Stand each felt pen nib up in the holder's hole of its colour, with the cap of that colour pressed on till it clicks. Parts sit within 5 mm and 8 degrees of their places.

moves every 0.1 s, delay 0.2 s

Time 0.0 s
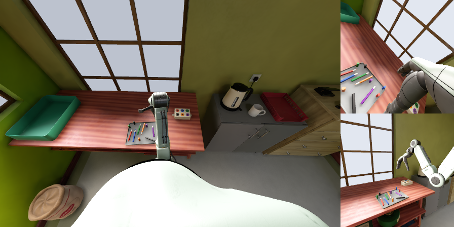C552 R473648372500600500470500595115t519487648i527625649m505626650r484626645e491655287

hold
R500503500
R500510500e500509499
R500518500e500518500
R500522500e500522500
R500521500e500521500
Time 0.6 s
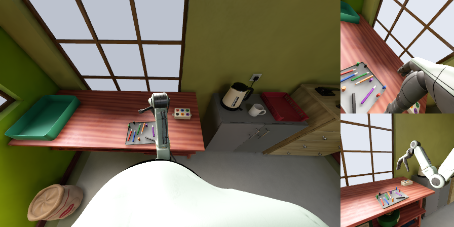C552 R473649372500600500470500595115t519487648i527625649m505626650r484626645e491654287

R500517500e500519502
R500509500e500512503
hold
R500500500
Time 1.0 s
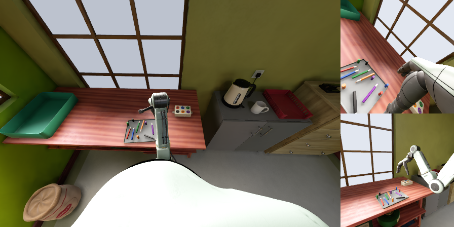C552 R473648372500600500470500595115t519487648i527625649m505626650r484626645e491655287

hold
hold
hold
Rm500498500
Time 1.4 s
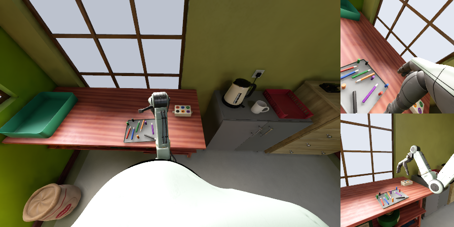C552 R473648372500600500470500595115t519487648i527625649m505626650r484626645e491655287

Ri497500500m500477498r500488501
Ri495500500m501448482r500451492
Ri493500499m502436455r502430465
Rm502454450r503440438
Rm502480464r504472445
Rm501495486
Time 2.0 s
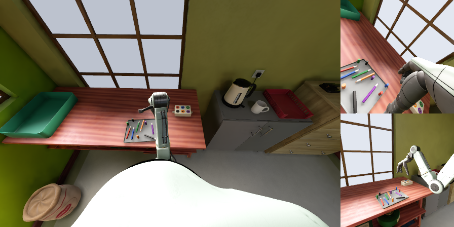C552 R473648372500600500470500595086t519487648i521622649m506563618r484563624e491655287

Rm500498492r500500491
Ri500501500m500500494
R496501501500498500500t500503501i500497500
R490503503499494501500t500507501i500494500
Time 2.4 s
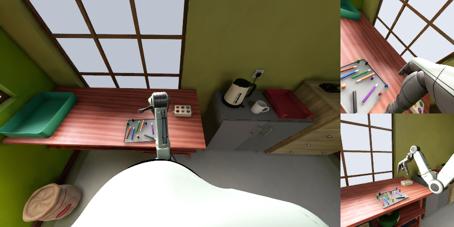C552 R473648372500600500470500595080t520487647i520621650m508552591r487548580e491655287

R485506505498490501500t500510501i500491500
R483509506498489501500t500511500i500490500
R482511506499488502500t500510500i500490500
R483512505499488502500t500510500i500489500
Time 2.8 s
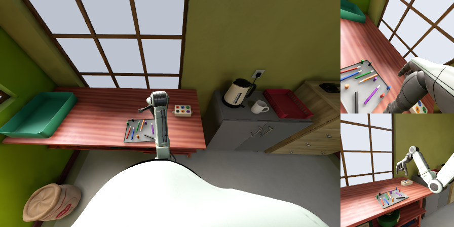C552 R468650373500600498460502592068t520496649i520612650m508553589r487548580e490654289

R484513505498488502500t500511500i500489500
R483514505498488502500t500511500i500489500
R483514506499489502500t500511500i500490500
R484514506499489502500t500510500i500489500
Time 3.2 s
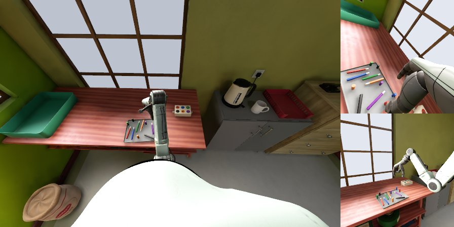C552 R461656376498600495444503583048t520509649i520599650m508553589r487548580e490653291

R484514505498488502500t500510500i500489500
R484514505499488502500t500510500i500489500
R484514505499489502500t500510500i500495500
R484514505498489502500t500510500i500495500
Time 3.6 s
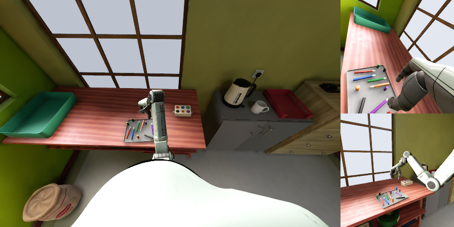C552 R453662378497600492430503571028t520521649i520585650m508553589r487548580e488652294

R485514505498488502500t500499500
R485515505499488502500t501507498i502488497m500500498r500501498
R485515505499488502500t500501500i500498500m500500501r500500499
R485515505499489501500t500504500m500500501
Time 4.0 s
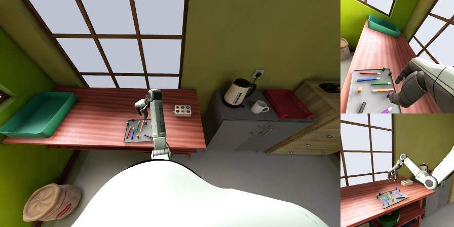C552 R446669380496599488418503557018t520529649i520579650m508553589r487548580e487649298

R485516505499489501500t499502501r500500501
R485515505499488502500t500508498i501493498m500500499r500500499
R486516504498488502500t500502500i500501500m500499500r500500501
R486516505498489502500i500502500m500499500
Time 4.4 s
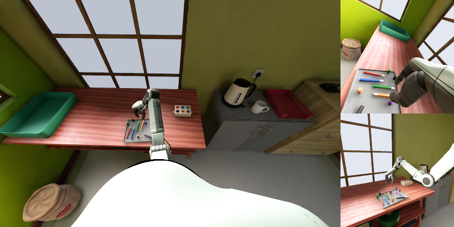C552 R439676382497599485409503541012t520534649i521577650m508553590r487548579e484645303

R486517505499489502500m500500501r500500501
R486517504499488502500
R488517504499489501500
R490516504499490501500
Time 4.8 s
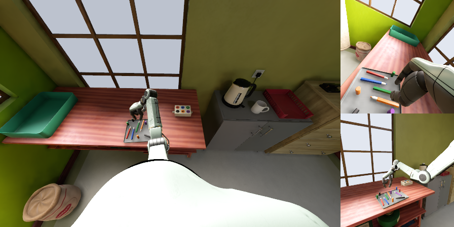C552 R433683384497598482403501523011t520535649i521578650m508552590r487548580e481639310

R494513502499492501500
R497509501500495501500
R499505500500497501500
R500502500
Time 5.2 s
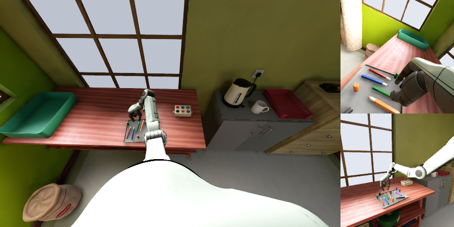C552 R429690385499598479400500509011t520535649i521578650m508552590r487548580e479634315

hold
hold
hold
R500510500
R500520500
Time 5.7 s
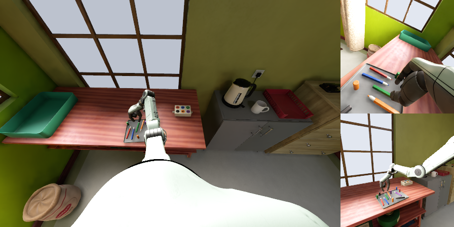C552 R429691385498598479400500507011t520535649i521578650m508552590r487548580e479633316

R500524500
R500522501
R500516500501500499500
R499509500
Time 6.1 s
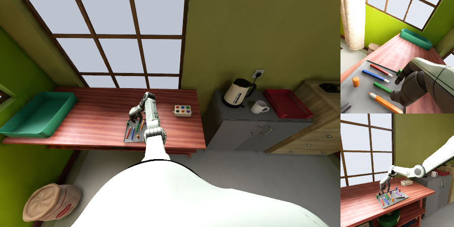C552 R429699385498598479400500507011t520535649i521578650m508552590r487548580e479632318

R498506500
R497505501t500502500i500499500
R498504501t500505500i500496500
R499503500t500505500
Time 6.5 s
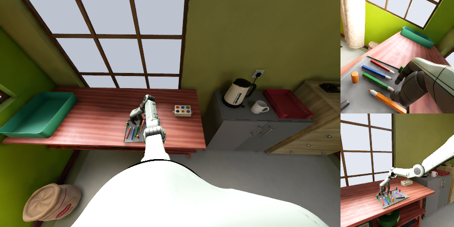C552 R428704386499598479400501507011t520535649i521578650m508552590r487548580e478631318

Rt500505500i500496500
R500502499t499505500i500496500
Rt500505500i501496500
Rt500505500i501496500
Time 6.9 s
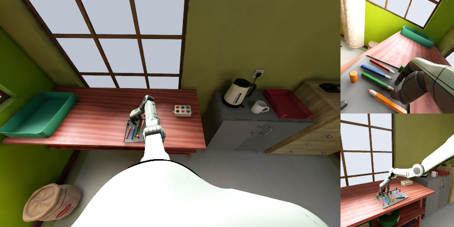C552 R428705386499598480400501507004t520540649i521573650m508552590r487548580e478631319

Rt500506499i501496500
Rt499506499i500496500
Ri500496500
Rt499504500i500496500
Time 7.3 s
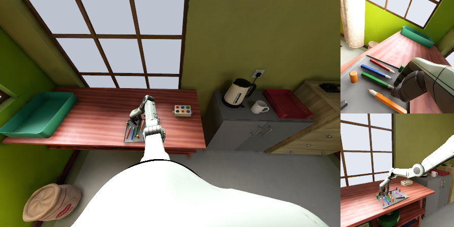C552 R428705386499598480400501507000t520545649i522568650m508552590r487548580e478631319

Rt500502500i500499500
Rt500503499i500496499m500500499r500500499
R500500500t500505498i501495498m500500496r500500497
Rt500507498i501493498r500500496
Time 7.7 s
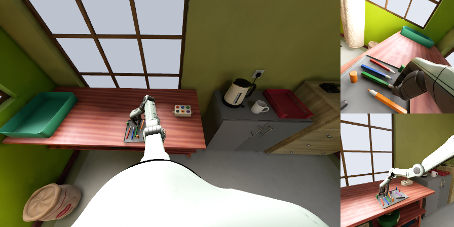C552 R428705386499598480400501507000t520547649i522566650m508552590r487548580e478631319

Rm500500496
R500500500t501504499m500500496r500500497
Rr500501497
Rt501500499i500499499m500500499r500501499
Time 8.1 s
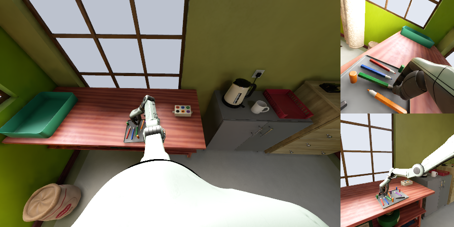C552 R428705386499598480400501507000t519550648i522563650m508553585r487548576e478630319

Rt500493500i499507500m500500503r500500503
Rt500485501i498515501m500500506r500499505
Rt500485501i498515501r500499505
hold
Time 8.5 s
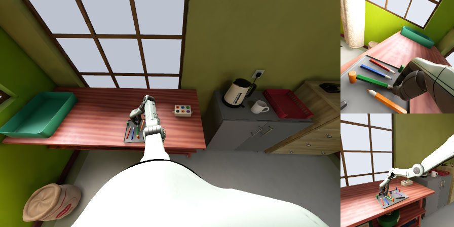C552 R428705386499598480400501507000t519544648i522569650m508552586r487548577e478630319

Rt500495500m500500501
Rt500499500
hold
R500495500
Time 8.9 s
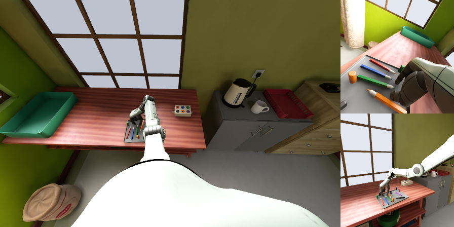C552 R428705386499598480400501507012t519534648i520578650m508553589r487548580e478630319

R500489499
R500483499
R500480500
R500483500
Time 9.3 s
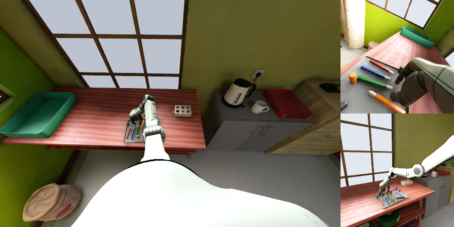C552 R428701385499598480400501507012t519534649i520579650m508553589r487548580e478632317

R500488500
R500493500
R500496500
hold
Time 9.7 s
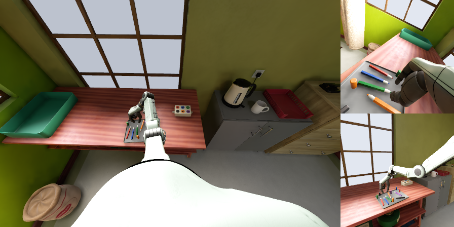C552 R428694386499598480400501507012t519534649i520579650m508553589r487548580e478633316

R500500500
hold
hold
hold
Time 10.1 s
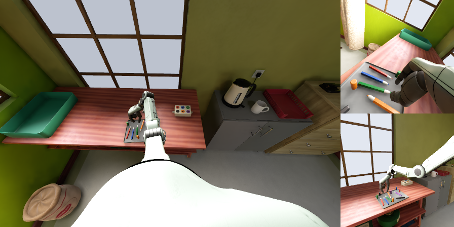C552 R428694386499598480400501507012t519534649i520579650m508553589r487548580e478633317

R501493494503498501500t500502500i500498500
R502487486507497501500t500504499i500497499r500500499
R503488479510496501500t500501500i500499500r500501500
R504491475510495501500t500501500i500499500
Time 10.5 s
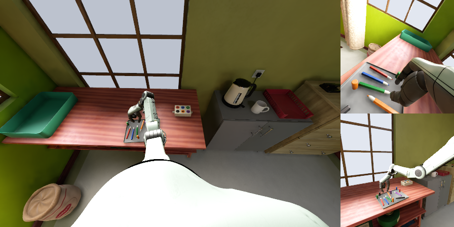C552 R428691383499599485400499505010t519536648i521577650m508553589r487548580e479638311

R504494474510495501500t501505499i501495499m500500498r500500498
R504497470511494501500t500499500i500501500m500500501r500499500
R504500465513493501500t500501500i500499500m500500501
R504505468513494501500t499497501i499504501r500500501
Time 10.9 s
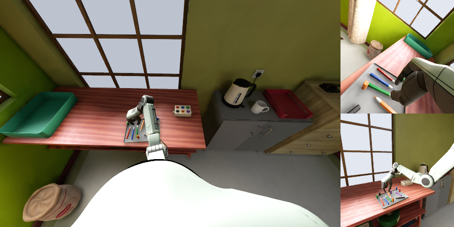C552 R430688372498600502400498497005t520539648i521574649m508553589r487548578e482650296

R504511475510495501500t500501500i500499500
R502512485507496501500t500499500i500501500
R501510494504497501500
R500507499502499500500
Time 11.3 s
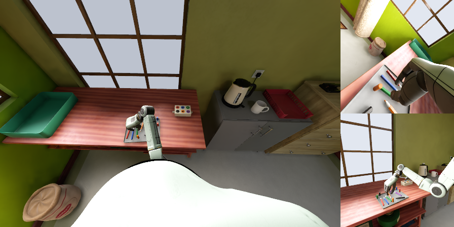C552 R432692362495598518401497489008t519537648i521576650m508552590r487548579e485658280

hold
hold
R500500500
hold
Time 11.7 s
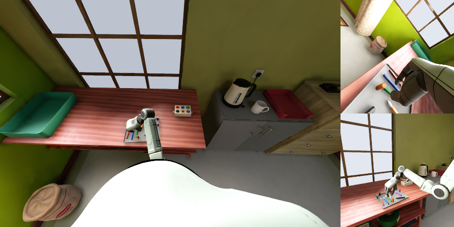C552 R432693362495598520401498488009t519536648i521577650m508553590r487548579e485658279

hold
hold
R499495500496500500500
R497490502492501499500
R493489505488502498500
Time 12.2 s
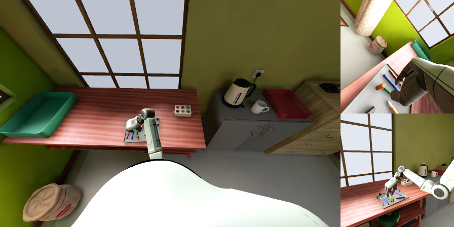C552 R431693362495598518401497488009t519536648i521577650m508553590r487548579e485658280

R488490505485502498500
R485492505484502498500
R484495506484502498500
R485502506484502498500
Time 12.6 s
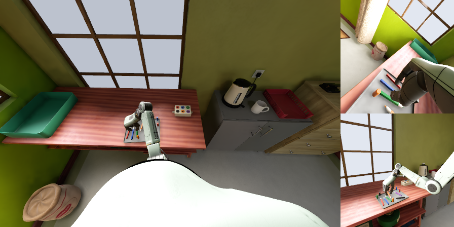C552 R427689363498600497400498491009t519536648i521577650m508553590r487548579e481652292

R488508506485503499500
R492510504487503499500
R496510502489502499500
R498508501493501499500
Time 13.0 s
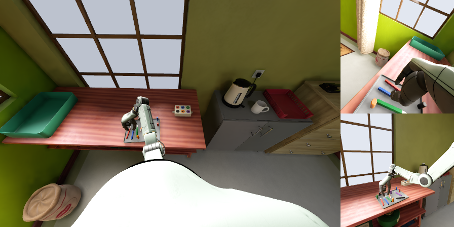C552 R421692364501596471400499496009t519536648i521577650m508553590r487548579e477643303

R500504501497501500500
R500502501499500500500
hold
R500500500500500500500
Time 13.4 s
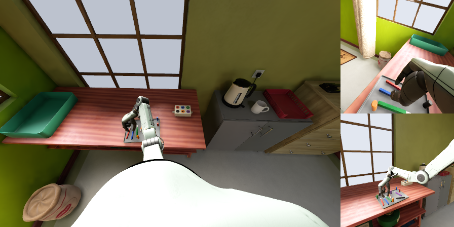C552 R421693364501594466400500496009t519536648i521577650m508553590r487548579e476640307

hold
hold
R500507500
R500515500500501500500
R500517500
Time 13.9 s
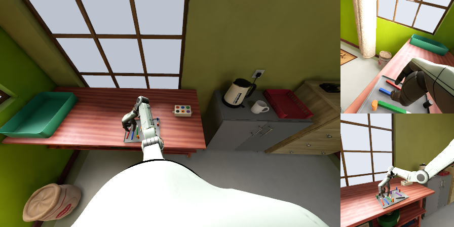C552 R421695364501594466400500496009t519536648i521577650m508553590r487548579e476640308

R500516501
R500514501
R500512500t500501500
R500508500t500504500i500497500
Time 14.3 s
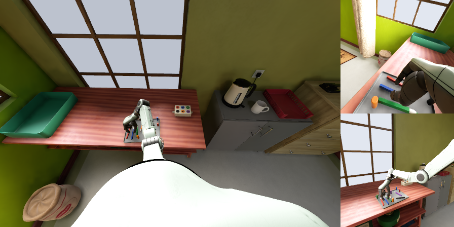C552 R421702364501594466400500497009t519536648i521577650m508553590r487548579e476640308

R500505500
Rt500504500i500497500
Rt500503500i500496500
Rt500503500
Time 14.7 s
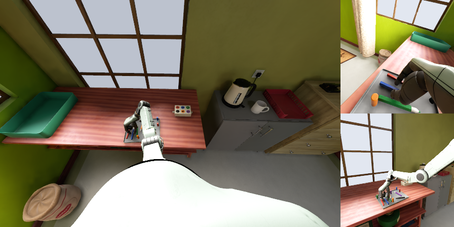C552 R421704365501594466400500497004t519540648i521574650m508553590r487548579e475640308

Rt500503500i501496500
Rt500503500i501496500
Rt500503500i501496500
Rt499500500i500499500
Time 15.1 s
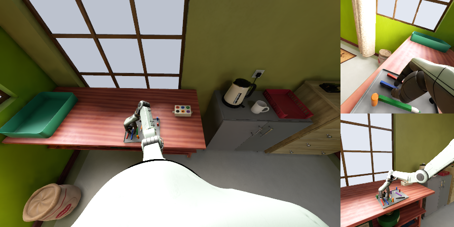C552 R421704365501594466400500497000t520543648i522570650m508553590r487548579e475640308

Rt500504498i500496498m500500498r500500499
R501499500t501505498i501494498m500499496r500500497
R502489501503501499500t501507498i501494498r500500496
R504477501506502498500t501505499m500500496
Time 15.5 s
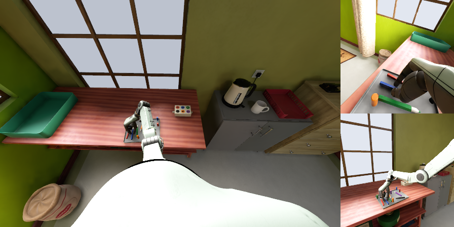C552 R421704364501594466400500497000t520544648i522568650m508552588r487548578e476640308

R511472502509502498500i500497499m500500496r500500497
R517471505511502498500t500503499i500496499m500500496r500501497
R520472507511503497500t499498501i499502501m500500505r500500505
R514483505507502498500t499500502i500500502
